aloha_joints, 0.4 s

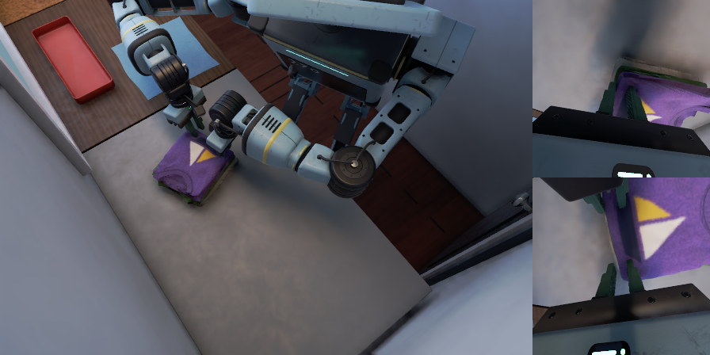R joints 95 72 -68 136 -92 81 -23, 372 -252 847, 2 24 -97, 100 -10 0, 20. L joints 115 -6 -89 91 83 -84 2, 387 -153 845, -1 -14 -99, 100 -9 0, 20. Torso joints 347. Base. Camera 833 185 1827, -39 -18 -90, -47 88 2
[2.004, -0.112, -1.547, 1.591, 1.454, -1.467, 0.036, 0.18, 1.663, 1.252, -1.182, 2.367, -1.604, 1.411, -0.395, 0.18, 0.347, 0.000, 0.000, 0.000]

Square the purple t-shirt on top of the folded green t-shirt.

[2.020, -0.112, -1.527, 1.595, 1.470, -1.485, 0.039, 0.18, 1.683, 1.253, -1.163, 2.374, -1.574, 1.434, -0.387, 0.18, 0.347, 0.000, 0.000, 0.000]
